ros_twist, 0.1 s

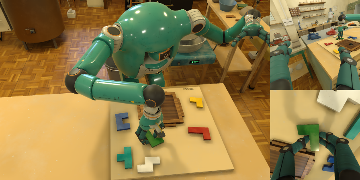R 557 -233 30, 0 -1 -100, 10 -100 1, 25, tips 0 -24 146, 12 19 147, -12 19 147. L 406 315 228, 75 -66 -7, -65 -72 -23, 126, tips 0 75 145, 12 -74 147, -12 -74 147. Base. Camera 950 -445 745, -65 25 -71, 37 93 0

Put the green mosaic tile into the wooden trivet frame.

right_twist: {linear: {x: 0.000, y: 0.000, z: 0.000}, angular: {x: 0.00, y: 0.00, z: 0.00}}
right_gripper: {position: 0.007}
right_thumb: {thumb_x: 0.000, thumb_y: 0.041, thumb_z: -0.019}
right_index: {index_x: 0.000, index_y: -0.033, index_z: -0.015}
right_middle: {middle_x: 0.000, middle_y: -0.032, middle_z: -0.015}
left_twist: {linear: {x: 0.000, y: 0.000, z: 0.000}, angular: {x: 0.00, y: 0.00, z: 0.00}}
left_gripper: {position: 0.126}
left_thumb: {thumb_x: 0.000, thumb_y: 0.000, thumb_z: 0.000}
left_index: {index_x: 0.000, index_y: 0.000, index_z: 0.000}
left_middle: {middle_x: 0.000, middle_y: 0.000, middle_z: 0.000}
cmd_vel: {linear: {x: 0.000, y: 0.000}, angular: {z: 0.00}}
